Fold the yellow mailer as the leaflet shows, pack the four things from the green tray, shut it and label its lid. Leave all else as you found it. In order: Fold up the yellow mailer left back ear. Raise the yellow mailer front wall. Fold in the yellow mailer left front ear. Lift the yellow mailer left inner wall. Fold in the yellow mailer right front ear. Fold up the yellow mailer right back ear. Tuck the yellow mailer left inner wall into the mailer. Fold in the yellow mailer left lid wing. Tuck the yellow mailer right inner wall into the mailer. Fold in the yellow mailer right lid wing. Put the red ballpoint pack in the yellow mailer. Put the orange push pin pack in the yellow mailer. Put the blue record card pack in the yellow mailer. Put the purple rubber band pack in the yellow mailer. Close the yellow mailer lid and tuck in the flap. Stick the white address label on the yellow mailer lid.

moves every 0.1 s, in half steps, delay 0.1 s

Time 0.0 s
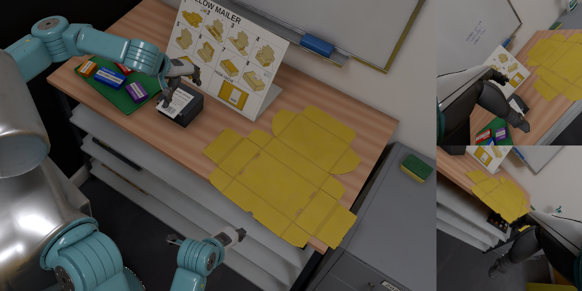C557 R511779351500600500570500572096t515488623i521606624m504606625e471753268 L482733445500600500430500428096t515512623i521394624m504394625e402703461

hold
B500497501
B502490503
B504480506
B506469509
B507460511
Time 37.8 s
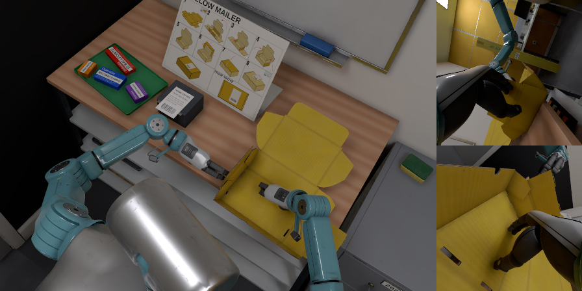C557 R555805401519593532418497557075t512501624i520592625m504592625e571765304 L507786415566575503444546570039t515481624i521426625m504426626e409762392

L426540546522480495500m500499500e431496471
L426546539522482495500
L431524509515486495500m500500499
L441494473509490501500
L480472450504494512500
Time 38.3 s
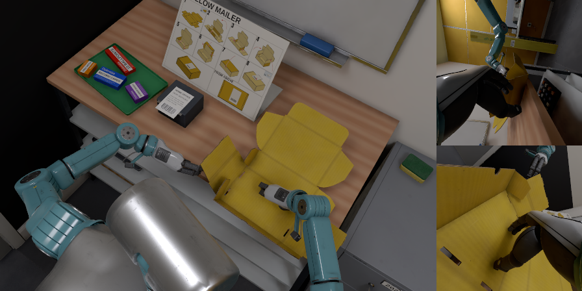C557 R555805401519593532418497557075t512501624i520592625m504592625e571765304 L488793422567570526436537567040t515481624i521426625m504426625e392762383

L521464440500498526500
L546464437498498534500
L557464439497496536500
L560464441496494537500
L557466446497494536500
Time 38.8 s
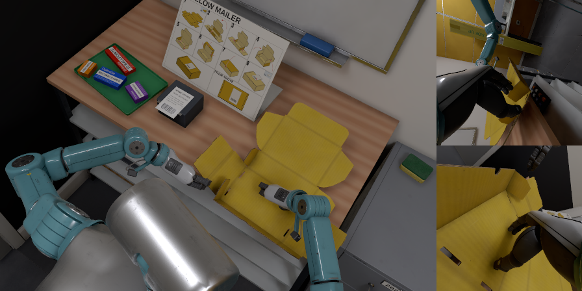C557 R555805401519593532418497557075t512501624i520592625m504592625e571765304 L495784406545585528426518565040t515481624i521426625m504426625e388751389

L536480468500496523500
L513494491499498509500
hold
hold
hold
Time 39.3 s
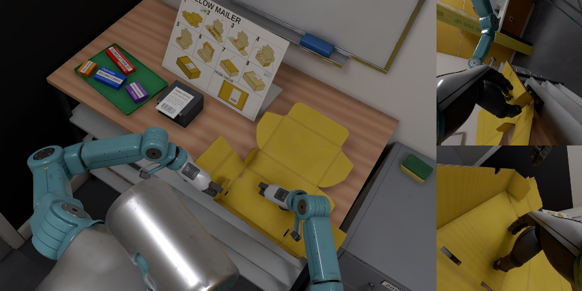C557 R555805401519593532418497557075t512501624i520592625m504592625e571765304 L501780400532590529423508563040t515481624i521426625m504426625e400752395

Lt500503500i499495501m500504498
Lt500513502i498485502m500517488
Lt500523500i496476500m501529468
Lt501526498i496477498m502524459
Lt501519497i497485497m502511466
Li498493498m501502485
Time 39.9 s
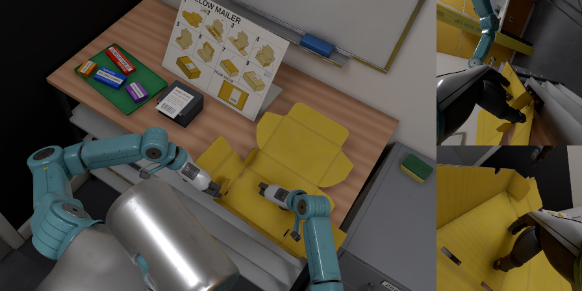C557 R555805401519593532418497557075t512501624i520592625m504592625e571765304 L501780400532590529423508563059t515502625i517402626m505454593e399752395

Lm500501494
Lm500500496
R500522496 L506500501t500493502i500502501m500500497
R501514498t503501500i502500500m500501500 L529498506t500491502i500508502
R504506498t503499500i502501500m500502500 L555494511i500511501
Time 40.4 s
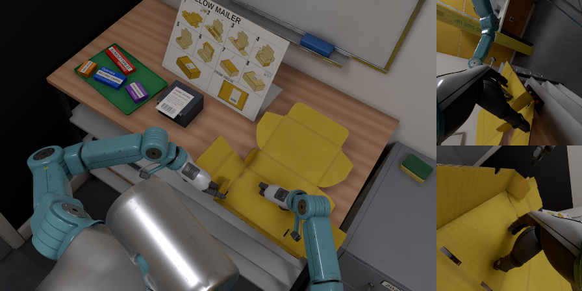C557 R555805401519593532418497557075t512501624i520592625m504592625e571765304 L501780400532590529423508563070t516511623i515395624m506456575e400752395

R510502492t503498500i501502500m500503500 L564494511t500496500i500507501
R519498484 L560498509501498503500t500497500i500504500
R534498472t502498500m500501500 L556502504500498507500i500503500
R547498463 L554506503499498509500t500497500
R554500458 L553510502499498509500
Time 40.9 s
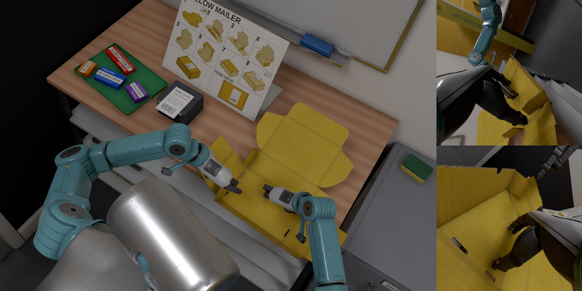C557 R560805398519593531418498557079t515500624i521594625m504594625e574765301 L516780402530591529422506562055t516502625i515407626m506456574e417756399

R553502460 L550512503500498507500t499497500
R547500463 L551518506500498507500t499496500i500506500m500500499
R541500469 L552528511500498507500t500500499i499500500m500500499
R525502483 L554548522t500496500i500505500
L555566532t500501500i500497500m500500501
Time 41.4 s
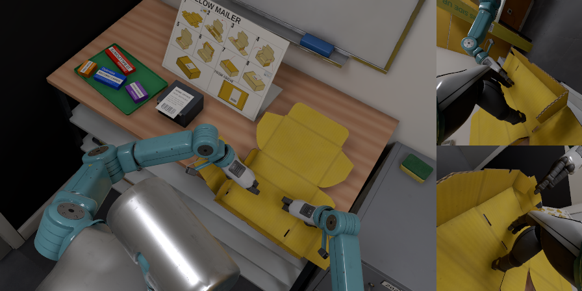C557 R573804388518593531418498557079t516499624i521594625m504594625e580764292 L530784404522593528421500561048t515497625i515411626m506456574e434756399

R500502500 L552576537
R500500500 L545574533
R500496500 L529566518
R500488500 L508554505
R498470499 L497538498
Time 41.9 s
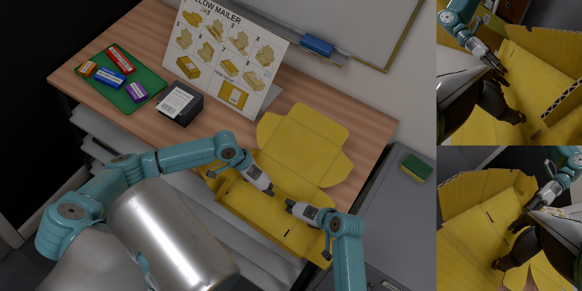C557 R574804387518593531418498557079t516499624i521594625m504594625e581763291 L542802412521594528421500561050t515498625i515409626m506456575e447759395

R498456499 L493526493
R502470501 L493526496t501497500i501503500m500500499
R502490504 Lt502491501i502508501m500500497
L493524500498500503500t503486501i503512501
Lt503488501i503509501m500500497
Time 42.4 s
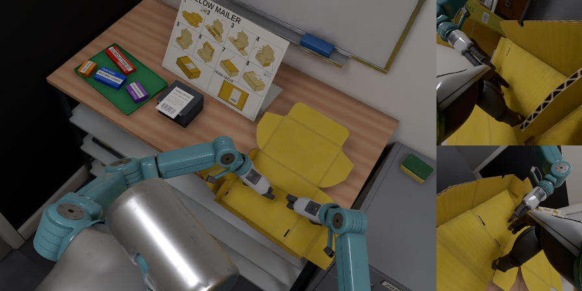C557 R574797387519593531418498557079t516499624i521594625m504594625e582761291 L542805411523593530420501560051t512500624i513410625m506456573e446760393

Lt504490501i503508501m500500497
Lm500500497
Lt504492501i503507501m500500497
Lm500500497
R502502504 Lm500500497
Lm500500497
R501502503 Lt504491501i503508501m500500497
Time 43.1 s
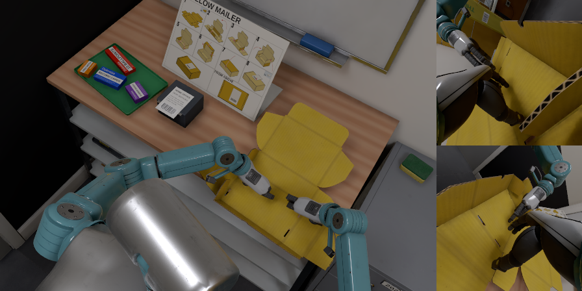C557 R574797387518593531418498557079t516499624i521594625m504594625e582761292 L542805411523593530420501560050t511498624i513410625m506456566e446760393

Lm500499498
Lm500499498
R508498476504500500500t500507500i500493500m500494500 Li503509501
R518494433513500499500t500512500i500487500m500489500 Lt504490501
R525492403517502496500t500513500i500487500m500488500 Li503510501
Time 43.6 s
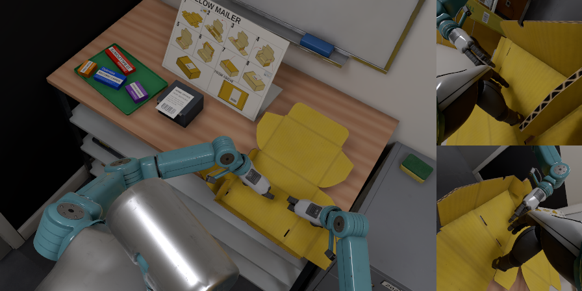C557 R575796381519592535418496557067t516506624i521587625m504589625e584762283 L542805411523593530420501560050t511498624i513409625m506455563e446760393

R525492393519502496500t499511500i500494500m500488500 Lt504489500
R518504391523498493500t499504500i500495500m500495500 Li503511500
R511522391526496488500t500503500i500496500m500496500
R504534399528496485500i500498500m500499500e481470361 Lt505492501i503508501
R495538410528498482500t501513498i500492499m500495499 Lt504495501i502505501
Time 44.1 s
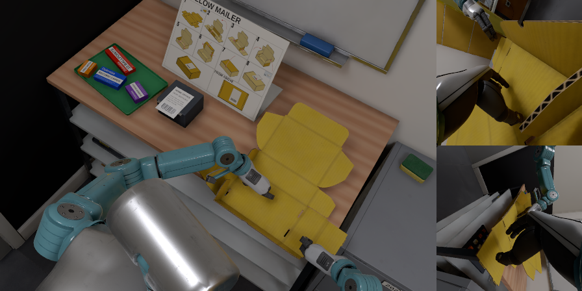C557 R580798352526579555416490554047t515515624i521578625m504578625e585758244 L542805411523593529420501560048t511496624i513411625m506455563e446760393

R485544429525502478500t500501500i500499500m500499500 Lt504497501i502503501m500500501
R472552459521508473500t500510499i500493500m500496500 Lt504498500i502502500m500500503
R462544493514510478500t499495501i500503501m500501501 L494524501t505499500i503501500m500501504
R455522524507506488500 Lt505500500i503500500m500501504
R465504542500500500500 Lm500501504
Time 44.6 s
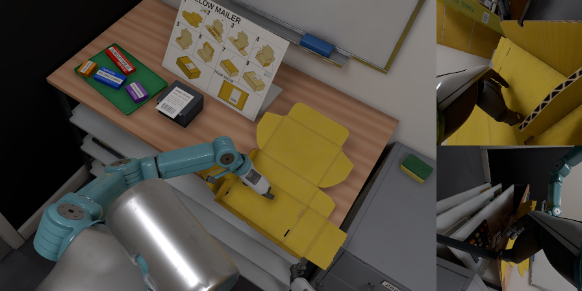C557 R573807344542563565418496557038t515521624i521574625m504575625e575759230 L542805411523593529420501560047t511496624i513410625m506456566e446760393

R485492547493496512500m500501500e496534547 Lm500500503
R505486545487492520500 Lt504501501i502500501m500500503
R517480544483488527500
R525476544481488531500 Lm500500502
R524478545482488533500m500501500 Li502499500
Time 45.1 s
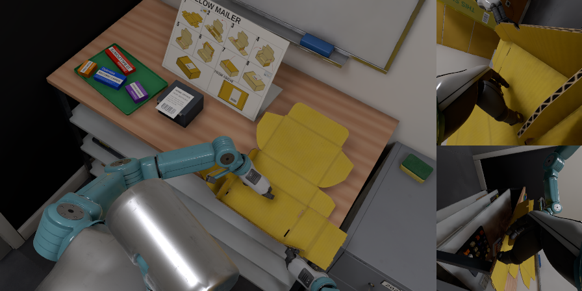C557 R571804355527574561415489552044t515517624i521576626m504576625e576766243 L542805411523593529420501560047t511496624i513411625m506457571e446760393

R511480550482490533500 Lm500500501
R497480557479492529500
R480480558475496525500m499502500 Lm500500501
R463482552470500521500
R447490540470504514500
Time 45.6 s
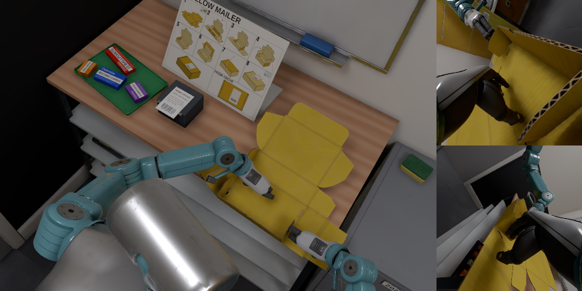C557 R570799368501589545417476550044t515517624i521576626m504576625e583766265 L542805411523593530420501560047t511496624i513411625m506457572e446760393

R435500525475506506500
R436510512482504498500
R448518503490502496500i501501500m500499500
R465518499
R485512498i501502500
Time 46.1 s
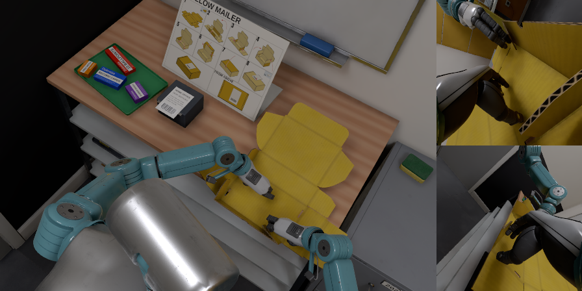C557 R554801372500596529419483556044t515517624i521575625m504577625e581768277 L542805411523593530420500560047t511496624i513411625m506457573e446760393

R503504499
R520498503
R538490503
R558482501502500501500i500501500
R567484490
